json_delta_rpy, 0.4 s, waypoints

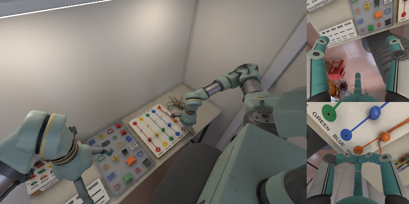R 304 -347 808, 1 0 -100, 22 -98 0, 0, tips 0 -9 132, 8 4 131, -4 3 133. L 405 171 1071, 0 0 -100, 0 -100 0, 142, tips 0 82 147, 71 -41 147, -71 -41 147. Base. Camera 159 149 1537, 43 -54 -73, -78 -62 -1

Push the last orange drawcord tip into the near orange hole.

{"right": {"position": {"x": 0.5, "y": -0.8, "z": -9.7}, "rotation": {"roll": 0.4, "pitch": -0.2, "yaw": 0.1}, "thumb": {"thumb_x": 0.0, "thumb_y": 3.8, "thumb_z": -2.3}, "index": {"index_x": -2.7, "index_y": -1.5, "index_z": -1.9}, "middle": {"middle_x": 4.9, "middle_y": -4.0, "middle_z": -3.3}}, "left": {"position": {"x": -0.2, "y": -0.5, "z": 0.1}}, "base": {"forward": -0.2, "left": -0.1, "turn_left": 0.0}}
